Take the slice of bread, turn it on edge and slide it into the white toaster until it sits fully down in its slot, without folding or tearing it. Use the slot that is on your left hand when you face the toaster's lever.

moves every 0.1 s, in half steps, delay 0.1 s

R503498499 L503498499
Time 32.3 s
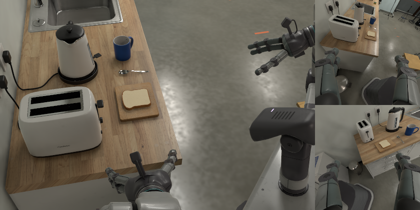C547 R577666455414552500512519597126t500425646i512574647m488574647e657719486 L491665358486554583595483527126t500575645i512426647m488426647e485700246

R498502499500502500500t500506500i500494500m500494500
R492508504497504501500t500512500i500489500m500489500
R482518511493508502500i500489500m500489500
R469532517489512503500t500510499i500490499m500490499
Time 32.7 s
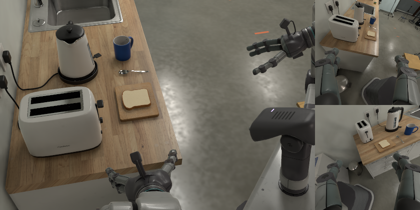C547 R576667456414551501514520597115t500433646i512565647m488565647e657720486 L491665358486554583595483527126t500575645i512426647m488426647e485700246

R455548528486518504500t500507500i500489500m500489500
R445558535483522507500t500506500i500489500m500489500
R437566539479524506500t500505500i500488500m500488500
R432572541477526505500t500506500i500489500m500489500
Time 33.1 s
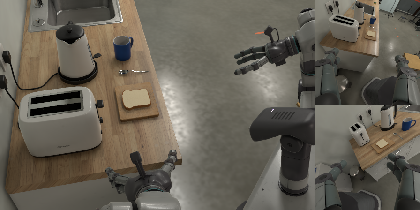C547 R565678463413549507526532591093t500442646i512553647m488553647e652730485 L491665358486554583595483527126t500575645i512426647m488426647e485700246

R432572541477528507500t500507500i500489500m500489500
R432572541479528508500t500508500i500488500m500488500
R432572541479528508500t500509500i500488500m500488500
R432572541479528506500t500509500i500488500m500488500
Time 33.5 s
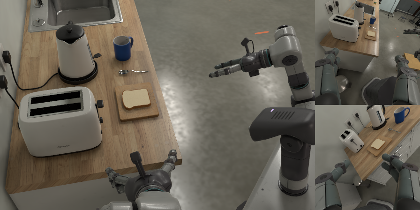C547 R551694472413546516540548578072t500450646i512540647m488540647e649744481 L491665358486554583595483527126t500575645i512426647m488426647e485700246

R430572541477528505500t500509500i500495500m500495500
R428570540477530505500t500509500i500496500m500496500
R426566541475532505500t500511500i500498500m500498500
R422560540474532502500t500503499i500495499m500495499e471486520
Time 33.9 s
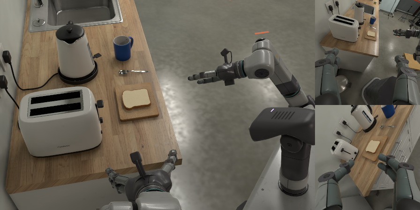C547 R535710482416547527553561559054t500461646i512532647m488532647e649750478 L491665358486554583595483527126t500575645i512426647m488426647e485700246

R418556539473534500500t500513497i500488497m500488497e445484527
R414552538471536499500t500504500i500499500m500499500e418494526
R411546536468540496500t500509498i500496499m500496499e386506520
R403542534464542493500t500498501i500506501m500506501e360512512
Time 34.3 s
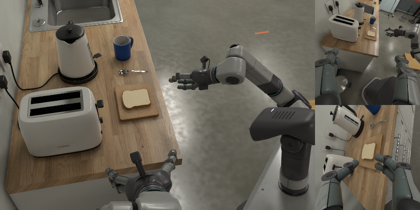C547 R518723491424554537564571530037t500471645i512525646m488525646e639748483 L491665358486554583595483527126t500575645i512426647m488426647e485700246

R400530529464544488500t500498501e343504500
R395522525461546485500e336486494
R392514522457546482500e346450497
R390510522456548482500e358418497
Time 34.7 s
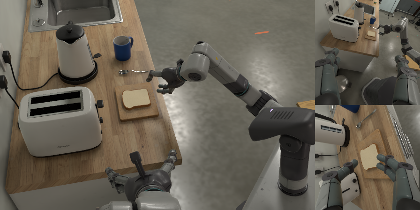C547 R496730498442571540573567487043t500469645i512529646m488529646e608748484 L491665358486554583595483527126t500575645i512426647m488426647e485700246

R396508523459546483500e377402492
R405508522461544483500e390398484
R426518520469534486500e416416481
R450528518482522492500e445452480
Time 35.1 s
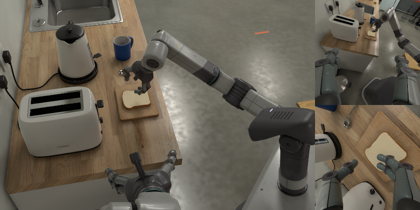C547 R475734502464588532570548447044t500469646i512530646m488530646e581730482 L491665358486554583595483527126t500575645i512426647m488426647e485700246

R472532514490512497500
R489526509
R500516506
hold
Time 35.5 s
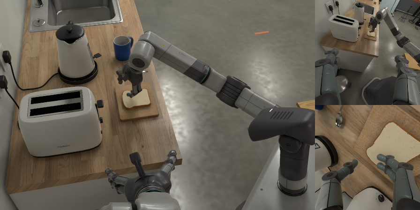C547 R469741505469591529567542439044t500469646i512530646m488530646e574725479 L491665358486554583595483527126t500575645i512426647m488426647e485700246

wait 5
R504496501
R506494500
hold
hold
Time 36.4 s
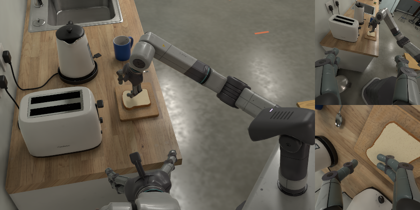C547 R470741505469591529567543439044t500469646i512530646m488530646e575725480 L491665358486554583595483527126t500575645i512426647m488426647e485700246

hold
R502504501
R501510503
R501516503
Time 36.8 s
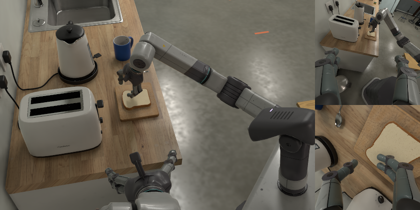C547 R470742505469591529567542439044t500469646i512530646m488530646e575725480 L491665358486554583595483527126t500575645i512426647m488426647e485700246

R499516502
R499514502
R500512500
hold
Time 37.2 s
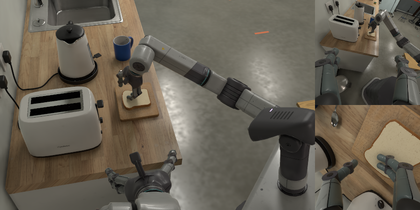C547 R469746505469591529567542439044t500469646i512530646m488530646e575727480 L491665358486554583595483527126t500575645i512426647m488426647e485700246

R504500501498500499500
R504498501
Ri500500501m500500501
hold
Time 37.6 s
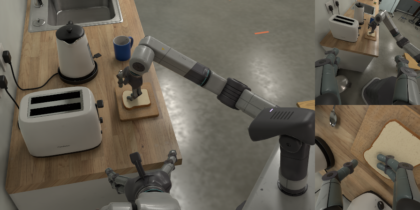C547 R469746505469591528567542438044t500469646i512530646m488530646e575727479 L491665358486554583595483527126t500575645i512426647m488426647e485700246

hold
R506498500502494501500
R513498500502484501500i500501500m500501500
R523500501499472502500
R529498501499462502500
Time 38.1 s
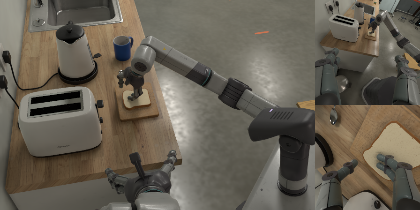C547 R470746505467591526571542444043t500469646i512529647m488529647e576728480 L491665358486554583595483527126t500575645i512426647m488426647e485700246

R533498502500456500500m500502500
R534498500500454500500
R534498500499454502500
R535500501501456503500i500502500m500502500
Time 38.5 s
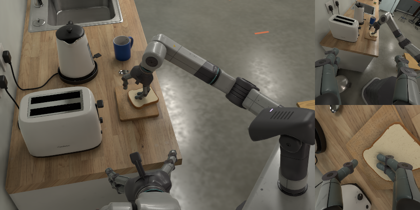C547 R477746505460591515585542469043t500469646i512529647m488529647e585730484 L491665358486554583595483527126t500575645i512426647m488426647e485700245

R539498502501458503500
R542498501499460502500m500503500
R544498501499464502500
R541498503499466504500
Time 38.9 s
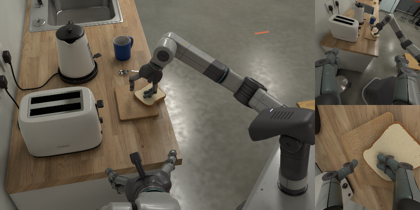C547 R484746504456590502590544496044t500469646i512530647m488530646e593733487 L491665358486554583595483527126t500575645i512426647m488426647e485700245

R533498502499474504500e520514502
R523498501499484502500
R515490500499492504500
R516480503499496508500m500502501
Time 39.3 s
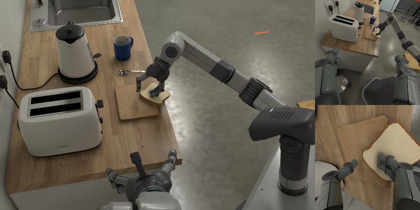C547 R490746505454589495588546511044t500469646i512530647m488530646e599735488 L491665358486554583595483527126t500575645i512426647m488426647e485700246

R533480508498500514500m500501501
R553486517498500520500i500499500m500499500
R568496524497500522500
R573502528495500522500
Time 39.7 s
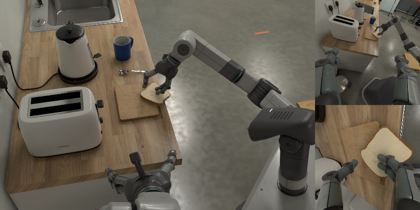C547 R498743507444583494582556511045t500469646i512531647m488531647e608737489 L491665358486554583595483527126t500575645i512426647m488426647e485700246

R575508528495500522500m500499500
R573514528496500524500
R560530521495500528500e594532476
R546546515494498532500
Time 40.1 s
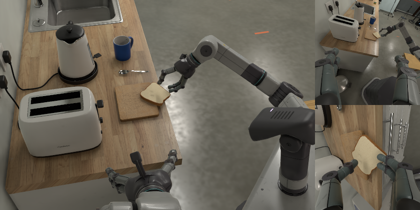C547 R513746513431572492572569509044t500469646i512530647m488530647e630741488 L491665358486554583595483527126t500575645i512426647m488426647e485700246

R521558507495498534500
R502554501496500532500
R483538495496502526500
R469514492496500518500
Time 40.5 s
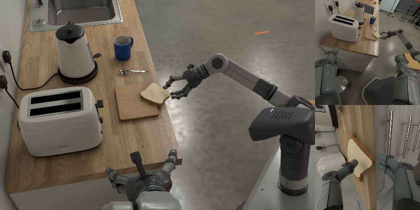C547 R516757514417554489554584507044t500469646i512530647m488530647e643752479 L491665359486554583595483527126t500575645i512426647m488426647e485700246

R468500490498500512500
R473496491499500508500
hold
R497496497
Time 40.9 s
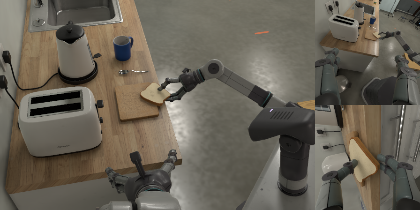C547 R509757513412547489546588506044t500469646i512530647m488530647e640758476 L491665358486554583595483527126t500575645i512426647m488426647e484700246

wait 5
R501498498
hold
hold
hold
R503494497t500506500i500494500m500494500
R503492497500502500500t500511500i500489500m500489500
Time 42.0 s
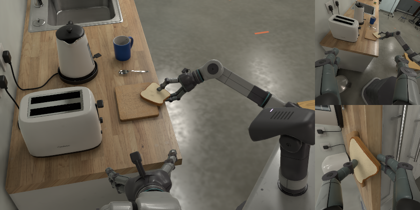C547 R509757512412547489546588506044t500469646i512530647m488530647e639758476 L491665358486554583595483527126t500575645i512426647m488426647e485700246

R506490496t500512500i500488500m500488500
R506490496501502498500t500512500i500488500m500488500
R506488494501502498500t500502499i500498499m500498499
R504486495t500505499i500496499m500496499
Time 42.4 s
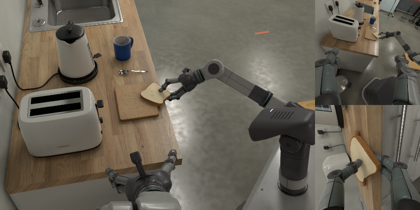C547 R509756512413547490547588506021t500481646i512519647m488519647e640757477 L491665358486554583595483527126t500575645i512426647m488426647e484700246

R505488497500502500500t500508497i500494498m500493498
R505488497501504498500t500510497i500492498m500492498
R505488497
R504486499501502498500m500496499
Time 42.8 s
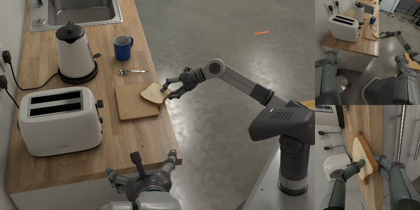C547 R510754511413548492548588505008t500488644i512513645m488513645e641756477 L491665358486554583595483527126t500575645i512426647m488426647e484700246

R506488500t500504499i500497499m500497499
R504490499500502500500
R504492499
R503490499501500498500t500503499i500497500m500497500
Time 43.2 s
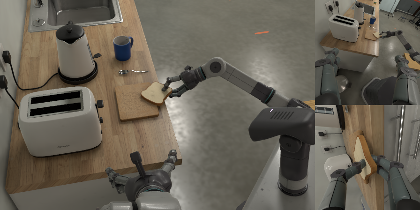C547 R511753512413549493549587504003t500491643i512511645m488511645e642754478 L491665358486554583595483527126t500575645i512426647m488426647e485700246

R503488499504498499500
R501484498511494499500t500503499
R499478497521486500500t500504499i500497499m500497499
R497468497527480500500i500497499m500497499
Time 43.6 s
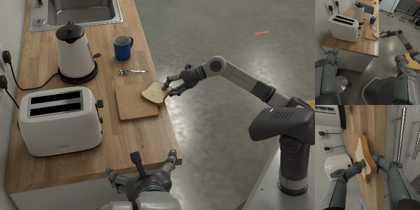C547 R511751512414550493549587508001t500491643i512510645m488510645e642753479 L491665358486554583595483527126t500575645i512426647m488426647e484700246

R496466494531478502500
R495466496531478502500t500504499i500496499m500497499
R495464496531478502500
R495462496531480502500
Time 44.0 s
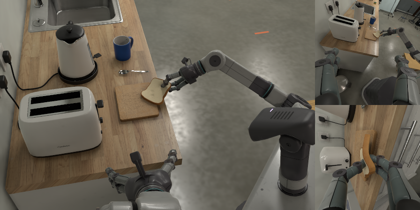C547 R510745511415552491546582534000t500492643i512509645m488509645e639750481 L491665358486554583595483527126t500575645i512426647m488426647e484700246

R492460493531480502500t500502499i500498500m500498500
R490458493531478502500t500501499i500499500m500499500
R488458492531478502500t500500501i500500501
R488456492531478502500m500500501
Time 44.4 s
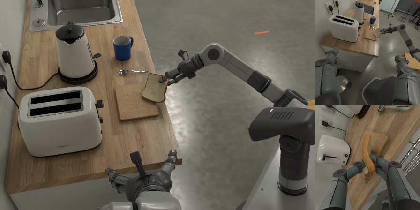C547 R508737510416553490538572558000t500492644i512509645m488509645e635747484 L491665358486554583595483527126t500575645i512426647m488426647e485700246

R485454487531480502500t500499500i500501500
R483450482529480501500i500499500
R478444470529480501500
R474436456529480501500t500501500i500499500e446480510
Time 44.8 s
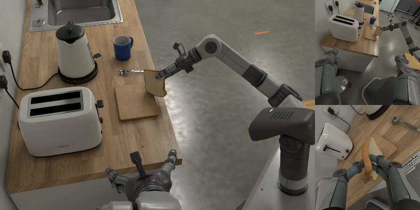C547 R504728508417555489528557578003t500490645i512510646m488510646e629743487 L491665358486554583595483527126t500575645i512426647m488426647e484700246

R469428440525482500500e438478510
R464424428523486501500
R462424421521486500500
R462424421518486502500
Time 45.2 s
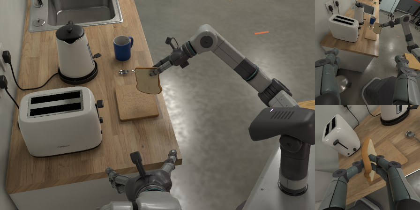C547 R498716499419558489518542589002t500490645i512509646m488509646e618738490 L491665358486554583595483527126t500575645i512426647m488426647e485700246

R466424424518486502500
R464424421518486502500
R460424422518488502500
R455428425518488502500
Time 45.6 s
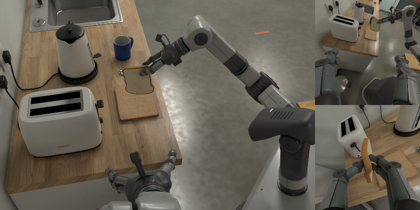C547 R489699480420559489507528596002t500490645i512509646m488509646e603729491 L491665358486554583595483527126t500575645i512426647m488426647e485700246

R446432426518488502500
R436442431516488501500e410450471
R425452440516490501500e409452462
R413458445514490502500
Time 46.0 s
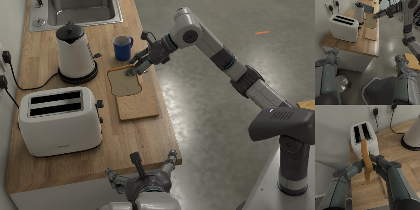C547 R476686466421560490499515599002t500490645i512509646m488509646e585718487 L491665358486554583595483527126t500575645i512426647m488426647e485700246

R408470454512492502500
R401480462510494501500
R396490471508496502500
R397496475506496502500
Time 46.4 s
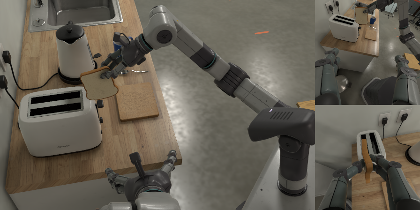C547 R456679456422561490492506600002t500490645i512509646m488509646e568708477 L491665358486554583595483527126t500575645i512426647m488426647e485700246

R395498479
R399498480503498503500
R413498483505498504500
R431498486
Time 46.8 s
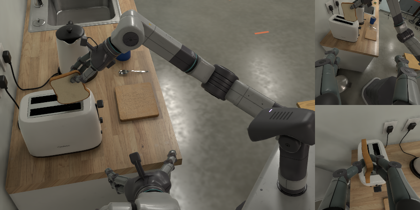C547 R433679451422562490489503599002t500490645i512509646m488509646e555698464 L491665358486554583595483527126t500575645i512426647m488426647e485700246

R454498494503500503500
R475498498501500503500
R491498501
hold
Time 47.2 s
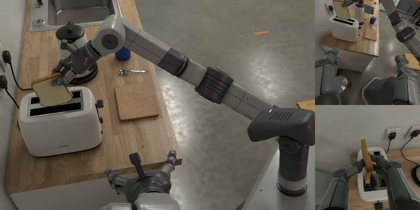C547 R421680449422562491488500599002t500490645i512509646m488509646e549691453 L491665358486554583595483527126t500575645i512426647m488426647e484700246

hold
hold
hold
hold
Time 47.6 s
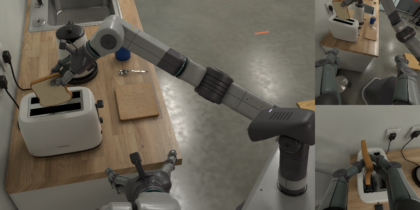C547 R421680449421561491488500599002t500490645i512509646m488509646e548691453 L491665358486554583595483527126t500575645i512426647m488426647e484700246

R508496502
hold
hold
hold
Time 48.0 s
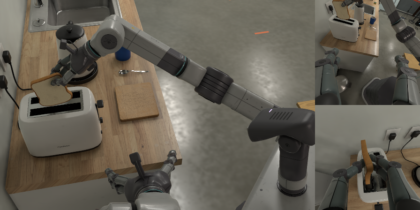C547 R421680449421561491489500599002t500490645i512509646m488509646e549691453 L491665358486554583595483527126t500575645i512426647m488426647e485700246

R499502502499500502500
R496510501499500504500
R496524501500500506500
R497536501499500508500
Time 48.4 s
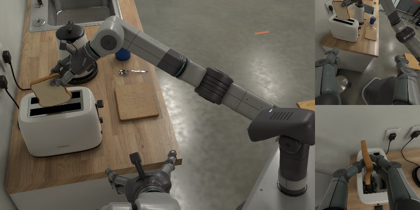C547 R420681449421560491488500599002t500490645i512509646m488509646e548692453 L491665358486554583595483527126t500575645i512426647m488426647e485700246

R501542503499500510500
R504542499497500510500
R506540500497500510500e508556515
R504540499499500510500
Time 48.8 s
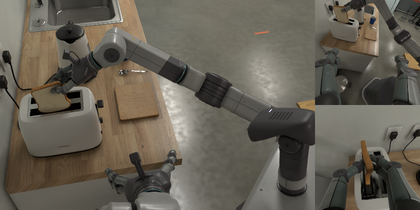C547 R419689449417555491489500599002t500490645i512509646m488509646e550703459 L491665358486554583595483527126t500575645i512426647m488426647e484700246

R504540501499500510500
R504542501499498508500
R504538501498498506500
R504530499498500506500
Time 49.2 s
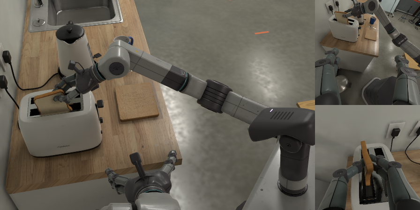C547 R419699449414549490488500599002t500490645i512509646m488509646e553713462 L491665358486554583595483527126t500575645i512426647m488426647e485700246

R504520501
R504514501
hold
R504500499
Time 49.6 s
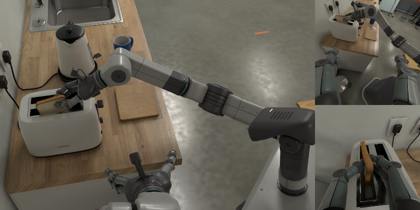C547 R419704449412547490488500599002t500490645i512509646m488509646e555718463 L491665358486554583595483527126t500575645i512426647m488426647e485700246

hold
hold
hold
hold
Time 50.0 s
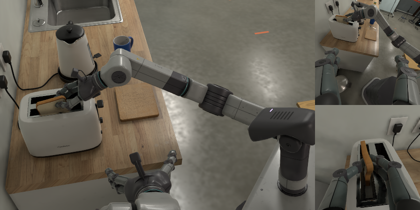C547 R419705449413547490488500599002t500490645i512509646m488509646e555719463 L491665358486554583595483527126t500575645i512426647m488426647e485700246

Rt500498500i500503500m500503500
Rt500487501i500513501m500513501
Rt500476501i500523501m500523501
Rt500475500i500525500m500525500
hold
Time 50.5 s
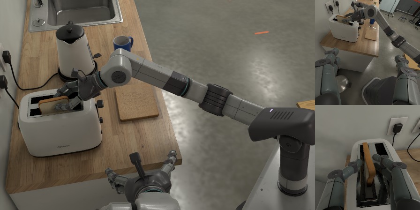C547 R419705449413547490488500599032t500474646i512524647m488524648e555719463 L491665358486554583595483527126t500575645i512426647m488426647e485700246

Ri500509499m500509499
hold
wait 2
R506496502
hold
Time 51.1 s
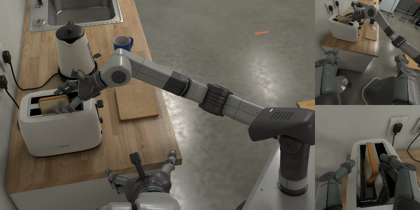C547 R419705449413547490488500599057t500462645i512537647m488537647e555719463 L491665358486554583595483527126t500575645i512426647m488426647e485700246

R506496502
R510492501
R518488502
R530480503
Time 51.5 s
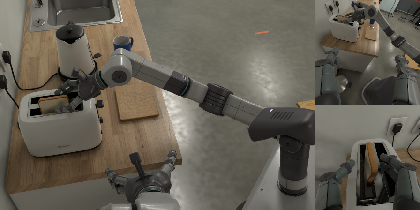C547 R420704449413547490488500599057t500462645i512537647m488537647e555719464 L491665358486554583595483527126t500575645i512426647m488426647e485700246

R546468506
R560452509
R568438509
R568434509
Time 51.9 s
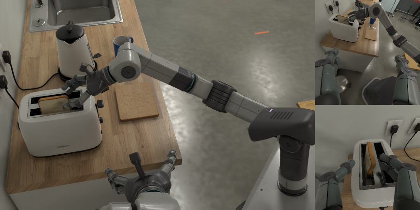C547 R428699450412547490489500599057t500462645i512537647m488537647e560719469 L491665358486554583595483527126t500575645i512426647m488426647e485700246

R563440507e519488521
R546454506e511492512
R532468504
R518480502 L502496501
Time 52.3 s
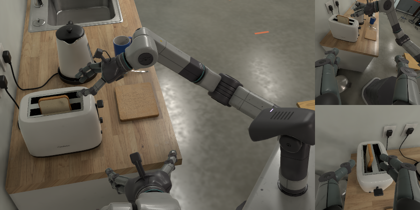C547 R440687451412547490488500599057t500462645i512537647m488537647e565716474 L491665358486554583595483527126t500575645i512426647m488426647e485700246

hold
hold
R504498501
hold
